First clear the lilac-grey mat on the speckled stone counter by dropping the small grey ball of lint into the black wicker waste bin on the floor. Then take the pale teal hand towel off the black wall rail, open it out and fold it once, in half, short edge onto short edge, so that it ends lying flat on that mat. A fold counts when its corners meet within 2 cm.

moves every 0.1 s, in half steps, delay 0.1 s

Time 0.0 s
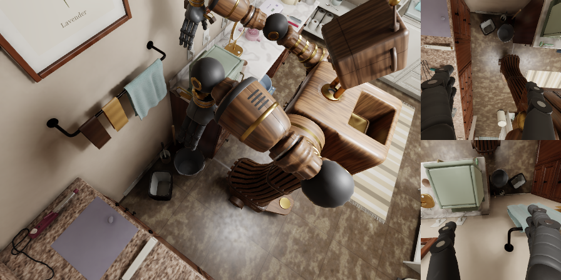C565 R501668460500600500443500418126t500425645i523574647m500574647r477574647e580639445 L507651335500600500557500582126t500576645i523426647m500426647r477426647e572606279

hold
Li500498499r500498499
Li500490495r500490495
Li500486493r500486493
Li500481489r500481489
Li500485491r500485491
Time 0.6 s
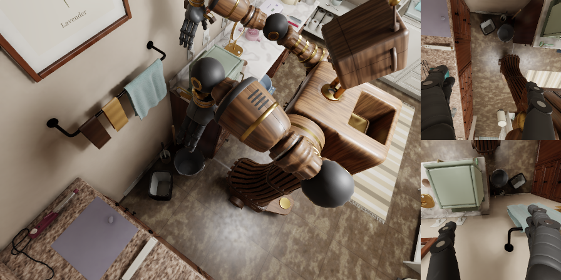C565 R501668460500600500443500418126t500425645i523574647m500574647r477574647e580639445 L507651335500600500557500582126t500576645i523415641m500426647r477415641e572606279

Li500488492r500488492
Li500491493r500491493
hold
Lt500499500m500501500
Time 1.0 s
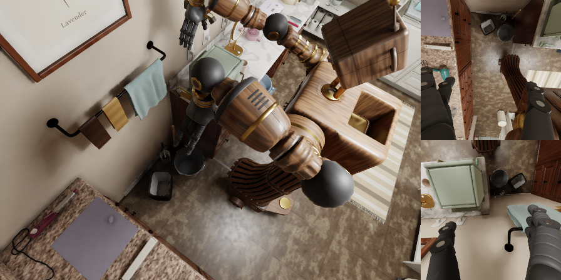C565 R501668460500600500443500418126t500425645i523574647m500574647r477574647e580639445 L507651335500600500557500582126t500576645i523400631m500426647r477400631e572606279

R498490504498500504500 L492504492498502504500t500491500m500509500
R496478508492500510500 L481512478496504508500t500488500m500512500
R492460516486498518500e505500526 L461522463494506516500t500489500m500511500
R487444522481498526500e503514538 L441532451489508524500t500491499m500511499
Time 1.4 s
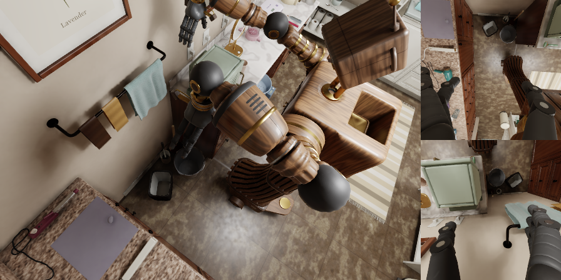C565 R500665462495600496443494418126t500425645i523574647m500574647r477574647e580639446 L504653332496600498559504581112t500566646i523398629m500436647r477398629e570608277

R487438530479498530500e505520544 L425534448489508528500t500493500m500511500
R491434534479498532500 L417532454493508532500t500494500m500511500
R495432538481498532500 L413530462495508534500t500494500m500512500
R501430538483498534500 L411530470497506536500t500493499m500512500
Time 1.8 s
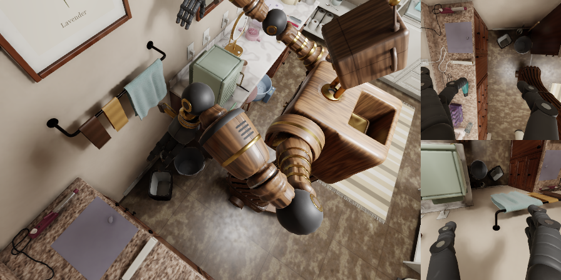C565 R497651468473594481449470420126t500425645i523574647m500574647r477574647e581642456 L487660321475596493561521576091t500558646i523398629m500450647r477398629e562623267

R507428540485496534500 L408528480501504536500t500492499m500510500
R511430542485496534500 L408526492505504536500t500491500m500505500
R517426544485498536500 L408524502509502534500t500491500m500504500
R521430546487498536500 L410524510513498532500t500491500m500502500
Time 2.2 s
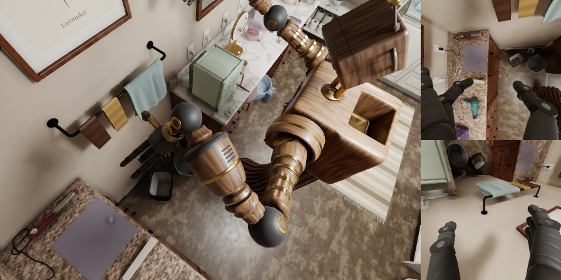C565 R498635476451582470461449423126t500425645i523574647m500574647r477574647e584644466 L467666318451587497556534575072t500550645i523398629m500460647r477398629e550644260

R529430549489498536500 L412526512519492528500t500500499
R535432547491498536500 L412528510523488525500t500495500i500502502m500514498r500502502
R541432545493500536500 L414532506526484519500t500497500i500499500m500501500r500499500e474552511
R549436545493500536500 L418536502526480515500t500495500m500497500e502484500
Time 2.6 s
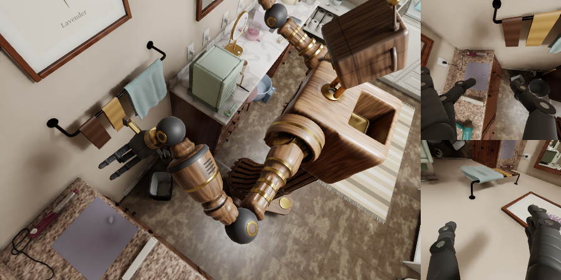C565 R504620486431563464478435427126t500425645i523574647m500574647r477574647e588649476 L447672320435576506545532584059t500544645i523398630m500468646r477398630e539666262

R557438543495500538500 L422542500526478513500t500496500e512436502
R565440542497500538500 L426546500528478509500
R569446538497500536500 L428552500528478507500
R569454534499500536500 L428558498526476503500
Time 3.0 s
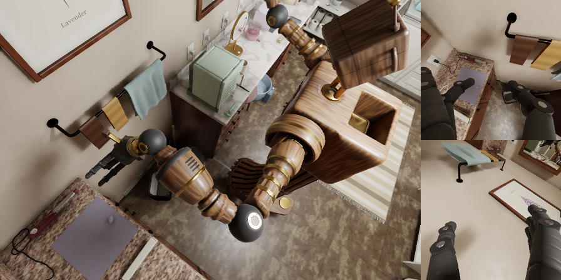C565 R516606496416541463497429429126t500425645i523574647m500574647r477574647e594656487 L430682320429569509528517594060t500540645i523398630m500462646r477398630e540656263

R571460528501500536500 L428566496524476501500
R580466520501500536500 L430570494524474499500
R588474510503502536500 L438568485524474495500
R594482500505502536500 L445560469522474493500
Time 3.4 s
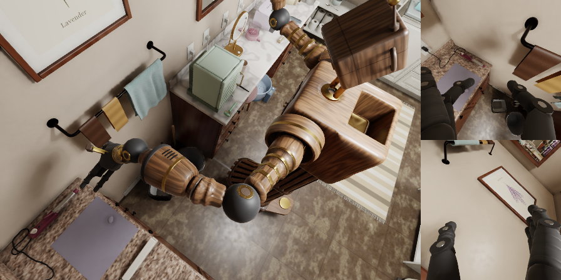C565 R533597501408517464515432428126t500425645i523574647m500574647r477574647e603667498 L415697318428569508510499600060t500540645i523398630m500462646r477398630e534642274

R598496484505502536500 L453536445516478492500
R597512464505500536500 L462506421506486492500
R585530446505498532500 L474480407496500492500
R570548434503498528500 L486464404488512492500
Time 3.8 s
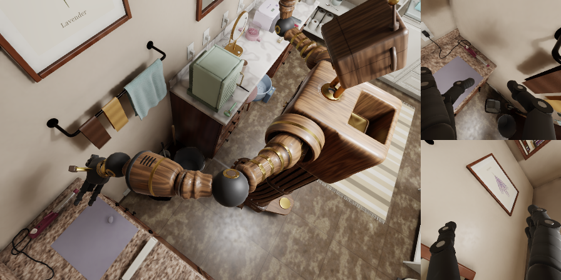C565 R553598496406493466531441425126t500425645i523574647m500574647r477574647e619683509 L405703305431573505497490599060t500540645i523398630m500462646r477398630e527640283

R554560427501498524500 L498456406482518494500
R540568427497498522500 L506454408482520496500
R530568433491498522500 L512460418484518498500
R523562441487498524500 L513470436488514498500
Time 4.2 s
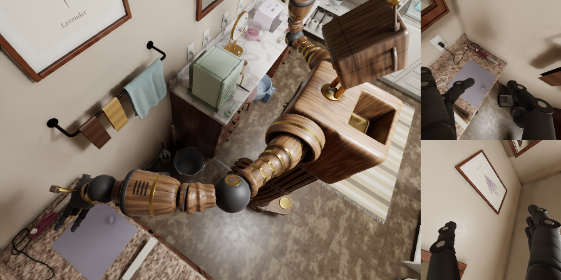C565 R564611481409477466541447426126t500425645i523574647m500574647r477574647e642702514 L405694284435576505510501600060t500540645i523398630m500462646r477398630e528643280

R523554449487496526500 L511482460494508498500
R525548455487494526500 L504492484498504500500
R527546463485494528500
R531544471485494530500
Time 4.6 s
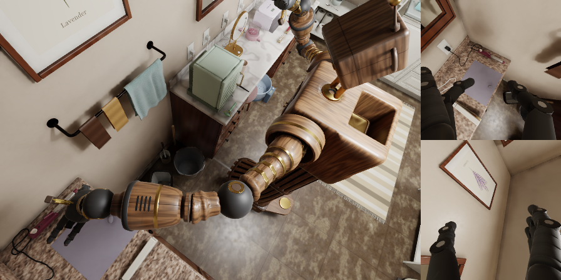C565 R570622470416457467553449432126t500425645i523574647m500574647r477574647e664714511 L407691277436577506516505599060t500540645i523398630m500462646r477398630e530644277

R528544487487496530500
R524546507487500526500
R522548517487502524500
R528554521487506526500
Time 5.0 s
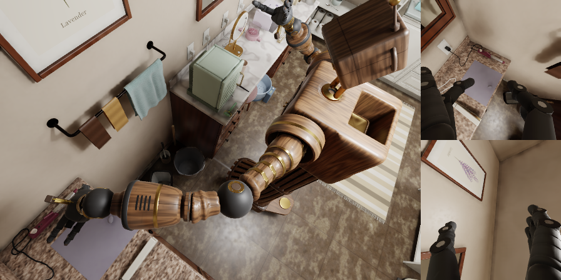C565 R575632469427438471564454438126t500425645i523574647m500574647r477574647e679723504 L407691277436577506516505599060t500540645i523398630m500462646r477398630e530644277

R533564527485510528500 L500498500
R541574527485514530500
R549580523487516530500
R556584517487520528500
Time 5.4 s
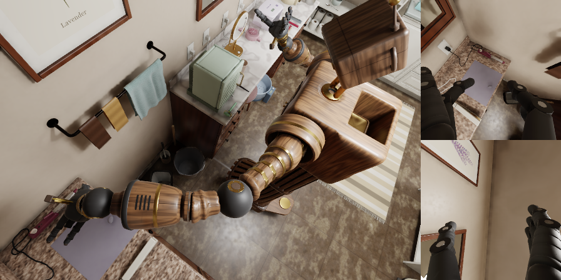C565 R583647474441421484567462437126t500425645i523574647m500574647r477574647e691733492 L407691278436577506516505599060t500540645i523398630m500462646r477398630e530644277

R560588511489524526500
R560590503493526522500
R558590499496528518500
R554590493496532512500
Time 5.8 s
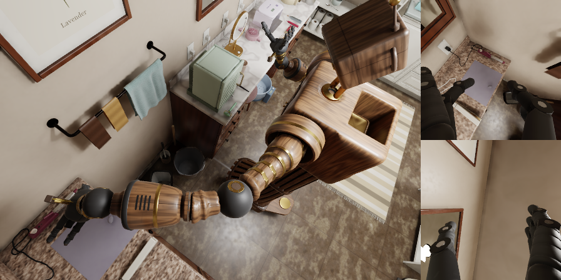C565 R597666476454411500561469427126t500425645i523574647m500574647r477574647e702745469 L407691277436577506516505599060t500540645i523398630m500462646r477398630e530644277

R552590485498534508500
R551592477500534504500
R547590471500534500500
R537576471502530496500
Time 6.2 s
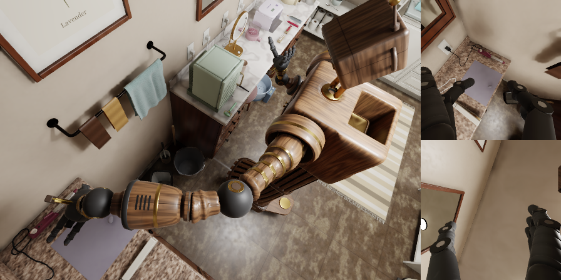C565 R608686473460409512542470415126t500425645i523574647m500574647r477574647e711749441 L407691278436577506516505599060t500540645i523398630m500462646r477398630e530644277

R527558475502522496500
R514534486502514496500
R504512498
R498502502500500500500
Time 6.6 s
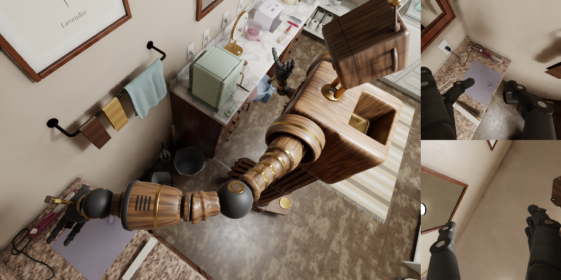C565 R613697468459410517528470409126t500425645i523574647m500574647r477574647e715747422 L407691277436577506516505599060t500540645i523398630m500462646r477398630e530644277

hold
hold
hold
hold
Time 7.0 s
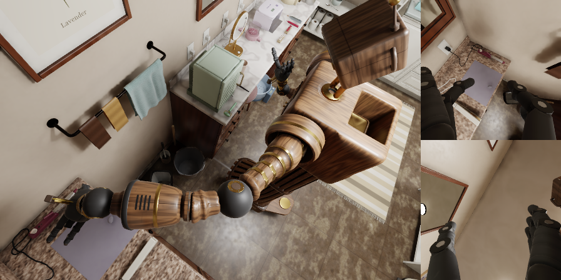C565 R613697468459410517528470409126t500425645i523574647m500574647r477574647e714747422 L407691278436577506516505599060t500540645i523398630m500462646r477398630e530644277

R502500502 L500500500
R502504502 L500504502
R500510500e500512500 L500510502e500510500
R500516500e500522500 L500516500e500520500
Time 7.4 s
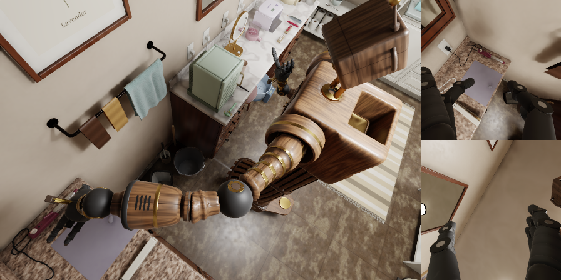C565 R613697469459410517528470409126t500425645i523574647m500574647r477574647e714747422 L407691278436577506516505599060t500540645i523398630m500462646r477398630e530644277

R500522500e500528502 L500522498e500526500
R500528498e500530500 L500528498e500530500
R500536500e500536500 L502534500e500536500
R502540500e500540500 L502540500e500540498
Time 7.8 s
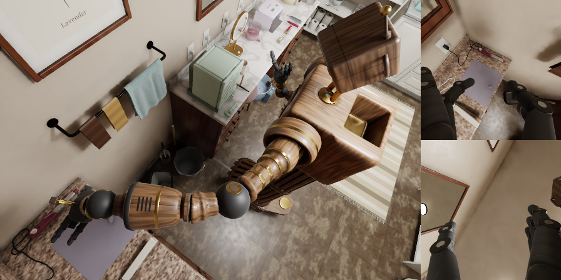C565 R613703468459410517528470409126t500425645i523574647m500574647r477574647e714753422 L407697277436577506516505599060t500540645i523398630m500462646r477398630e530650277

R502546500e500542498 L502546500e500544498
R500552500e498544494 L500552500e500546498
R500548500e498542496 L500548500e500544498
R500540500e500540500 L500542500e500540500
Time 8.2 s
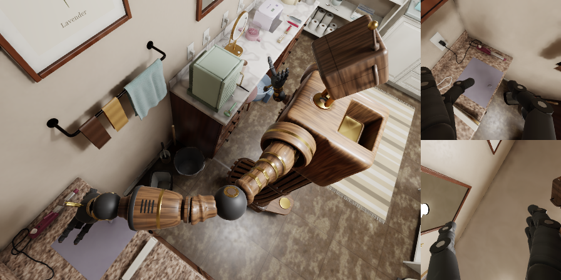C565 R613714469459410517528470409126t500425645i523574647m500574647r477574647e714762421 L407708278436577506516505599060t500540645i523398630m500462646r477398630e530659277

R502536500e500540500 L502536500e500538500
R502538500e500540500 L502536500e500538500
R500536500e500540500 L502536496e502540498
R498538500e500540498 L502538496e502540498
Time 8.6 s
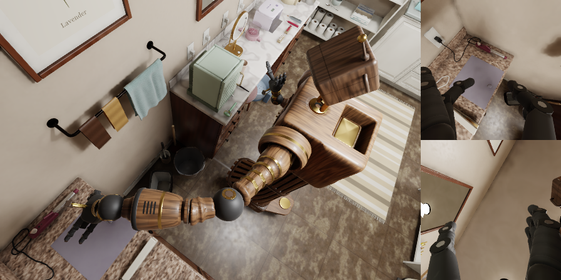C565 R613723469460410517528470409126t500425645i523574647m500574647r477574647e714770421 L407716278436577506516505599060t500540645i523398630m500462646r477398630e530668277

R500538498e500540498 L500538498e502540498
R500540498e500540500 L500540500e500540500
R502538500e500540500 L500538502e500540502
R502542502e500540500 L502540502e500540500
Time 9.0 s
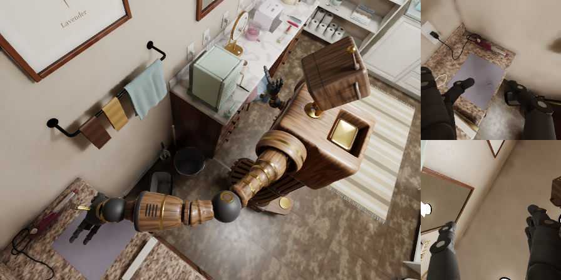C565 R613731468459410517529470409126t500425645i523574647m500574647r477574647e714779421 L407725277436577506515505599060t500540645i523398630m500462646r477398630e530677277

R502542502e502540500 L500540502e500538502
R500538500e502540500 L498540502e498538502
R500536498e500540500 L500538500e500538502
R500538500e500540500 L502538500e500540500
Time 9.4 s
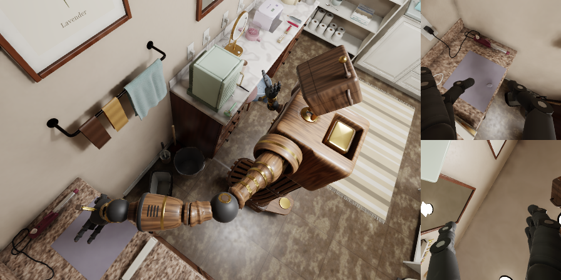C565 R613740469459410517528470409126t500425645i523574647m500574647r477574647e714788421 L406734278436577506516505599060t500540645i523398630m500462646r477398630e530685277

R502538500e502540500 L504538498e502542498
R506538496e502540500 L504536496e502540498
R502542498e500540500 L500540500e498540502
R498542504e500540502 L496542506e496538506
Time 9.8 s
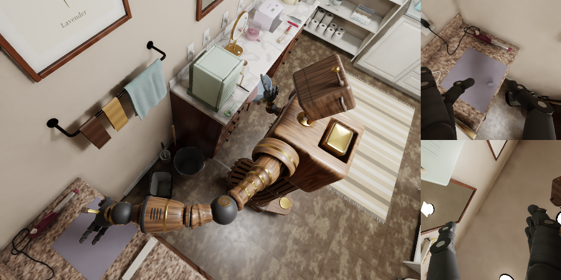C565 R614749468460410517529470409126t500425645i523574647m500574647r477574647e714797421 L408743276436576506515505599060t500540645i523398630m500462646r477398630e530694276

R498540504e500540502 L496542508e498536504
R500538502e500540500 L498538504e498538504
R502538498e500540500 L502536498e500538502
R502538498e500540500 L502536496e502540498
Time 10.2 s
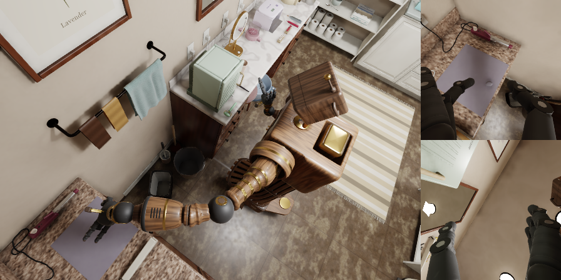C565 R613758469460410517528470409126t500425645i523574647m500574647r477574647e714805421 L406752278436577506516505599060t500540645i523398630m500462646r477398630e529703277

R500536500e502540500 L502536498e502540498
R500540500e502540500 L502540500e502540498
R502538498e500540498 L504538496e502542498
R500538498e500540498 L502538496e500542498
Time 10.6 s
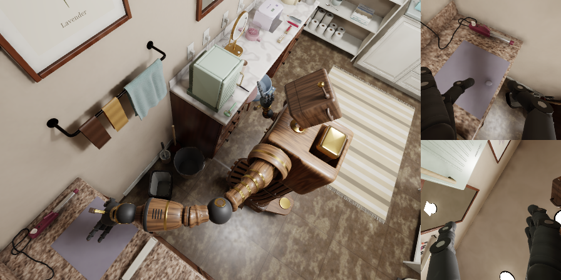C565 R613766469459410517528470409126t500425645i523574647m500574647r477574647e714814421 L407760278436577506516505599060t500540645i523398630m500462646r477398630e529712277

R498540500e498542498 L500540496e502542498
R498542500e498542500 L500542498e500542498
R500542500e500542500 L502542500e500542498
R502540500e500542500 L502538500e500540500
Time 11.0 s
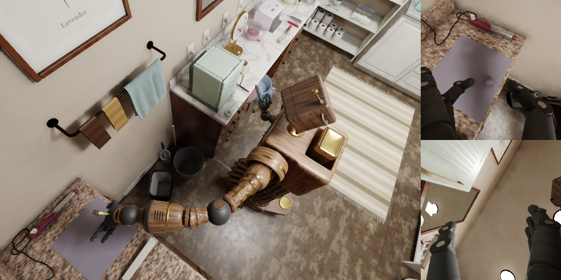C565 R613775468459410517529470409126t500425645i523574647m500574647r477574647e714823421 L407769277436577506515505599060t500540645i523398630m500462646r477398630e530721277

R502538500e502540502 L500538500e500540502
R500540500e500540500 L500540502e500540502
R500542500e500540500 L500542502e500540502
R502540500e502540502 L500540502e500538502
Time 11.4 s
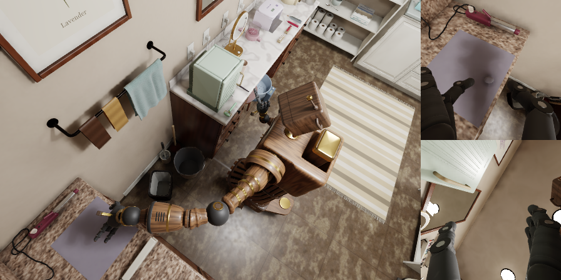C565 R613784468459410517529470409126t500425645i523574647m500574647r477574647e714832421 L407778278436577506516505599060t500540645i523398630m500462646r477398630e530730277

R502538500e502540502 L500538500e500540502
R500536500e500542502 L500536500e500540502
R500534500e502542504 L500532500e500538502
R500526500e502536504 L500526500e500532502
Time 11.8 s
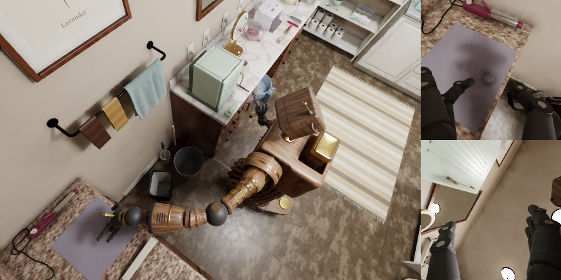C565 R613793468459410517528470409126t500425645i523574647m500574647r477574647e714841421 L407787278436577506516505599060t500540645i523398630m500462646r477398630e530739277

R500520500e502524502 L500520500e500522502
R500514500e500514500 L500512500e500514500
R500508500e500506500 L500506500
hold
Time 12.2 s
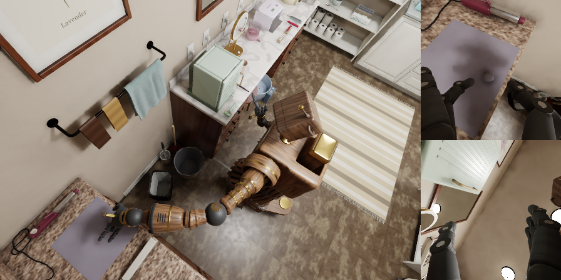C565 R613796468459410517528470409126t500425645i523574647m500574647r477574647e714847422 L407790278436577506516505599060t500540645i523398630m500462646r477398630e530744277

hold
L502502500
R504500498 L504500496
L502498498m500501500
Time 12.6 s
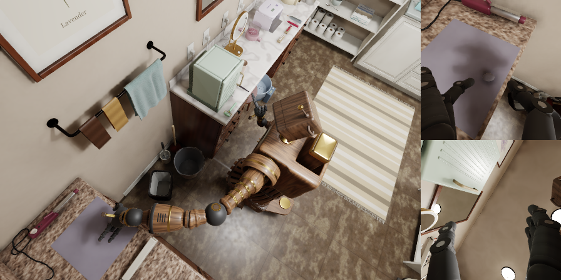C565 R613797468459410517529470409126t500425645i523574647m500574647r477574647e714847422 L407791277436577506515505599060t500540645i523398630m500462646r477398630e530744277

L496508500498500500500t500498500i500500499m500504500r500500499
L490522504t500494499i500502501m500509499r500501501
L486536502t500498500i500499499m500503500r500499499
L484548496i500496496m500498500r500496497
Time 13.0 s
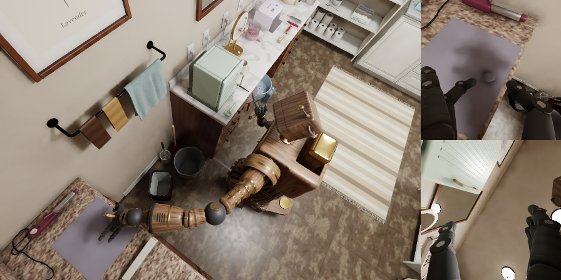C565 R613797469459410517528470409126t500425645i523574647m500574647r477574647e715847422 L406794277436577505515506599052t500537645i523402633m500467646r477400632e529744278

L484554494498500500500i500496496m500496501r500497497
L484554492498498502500i500497498
L486548492
R500500498 L488538494i500496496
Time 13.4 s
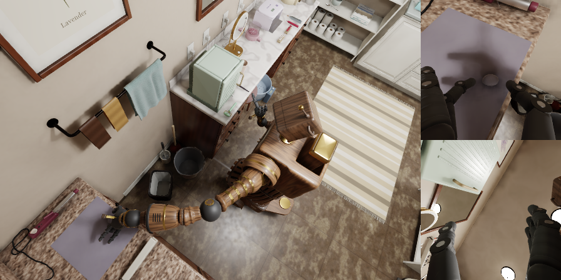C565 R613797469459410517528470409126t500425645i523574647m500574647r477574647e715847422 L402805276436576504515507599056t500537645i523401632m500464647r477398629e524748282

L488530500
L488526502502502500500t500499500m500501500
L490530500t500495500m500505500
L492530498
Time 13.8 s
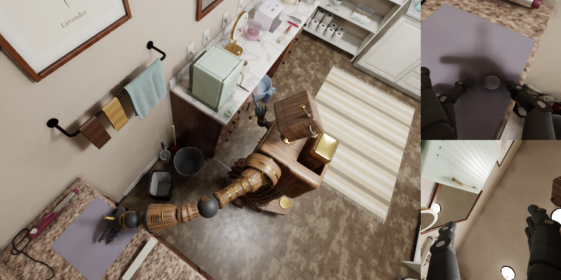C565 R614797469460410517529470409126t500425645i523574647m500574647r477574647e714847422 L400809276435576506515505599054t500536644i523398629m500464647r477397629e521750286

Lt500496501m500505500
Lt500496501m500505500
Lt500497501m500506500
L494528496t500496501m500506500
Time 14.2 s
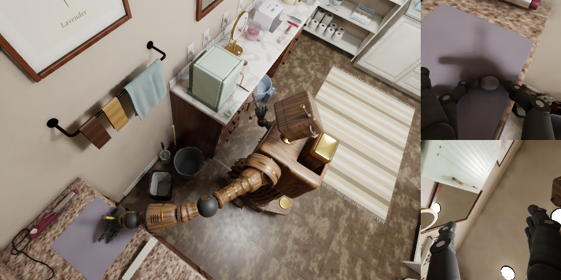C565 R614797469460410517528470409126t500425645i523574647m500574647r477574647e714847421 L400809277435575508516504599044t500532644i523397629m500471647r477397629e520751286

L494528494m500506500
L494528492m500506500
Lt500496501m500506500
Lm500506500
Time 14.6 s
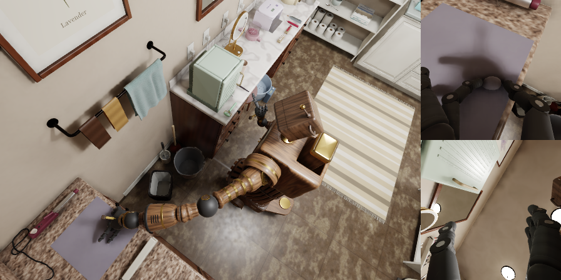C565 R614797469460410517529470409126t500425645i523574647m500574647r477574647e714847421 L400809277435575508516504599037t500533644i523397629m500478647r477397629e520751286

Lt500499501m500506500
L494528494t500500501m500506500
R496498498 L494528496m500506500
Lt500498500m500503499
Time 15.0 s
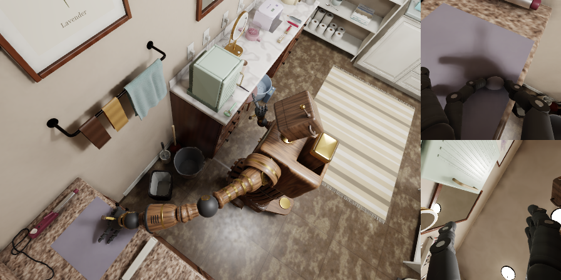C565 R614797469460410517529470409126t500425645i523574647m500574647r477574647e714847422 L400809277435575507516504599032t500534645i523397629m500484647r477397629e520751286

Lt500494499i500503503m500507497r500503503
R494500498 Lt500491498i500505504m500512494r500506505
L494528496t500490498i500506505m500512494r500506505
Li500506505r500506505
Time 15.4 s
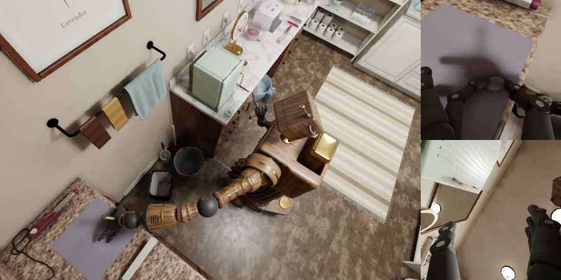C565 R614797469460410517529470409126t500425645i523574647m500574647r477574647e714847422 L400809277435575507516504599028t500533644i523401632m500487646r477401632e520751286

Li500506505m500511496r500506505
Li500507505r500506505
Li500507504r500507505
L498510496i500507504
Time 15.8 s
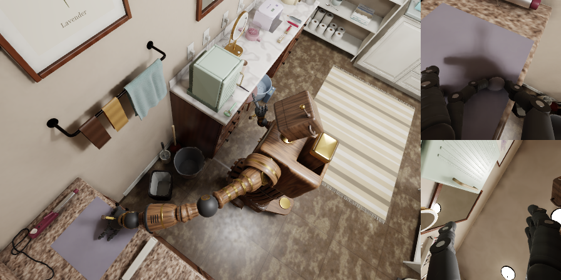C565 R614797469460410517529470409126t500425645i523574647m500574647r477574647e714847422 L400809277435575507516504599026t500533644i523408638m500488645r477406637e520751286

L504484502i500507504
L510456510i500507504
R504498498 L522430512500498498500t500493499i500507504m500508497r500503502
L531424523502500496500t500497500m500504498
